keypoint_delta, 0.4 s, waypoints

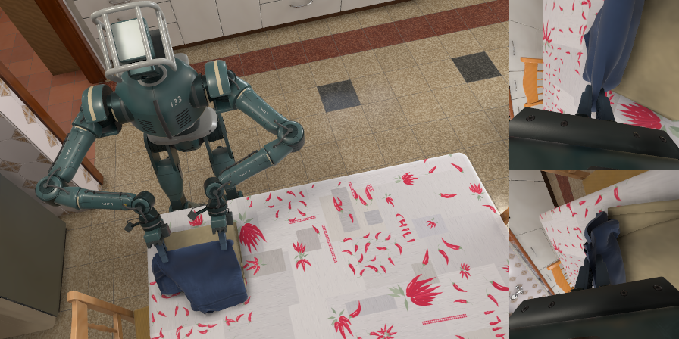R -441 1245 426, 17 77 -61, -14 63 76, 8. L -243 1248 463, 4 77 -63, -12 63 76, 9. Base. Camera 1404, -9 85 51, 99 11 0

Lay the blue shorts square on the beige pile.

R482582591507460470509462456 L482580591508463456506461471 B500500500
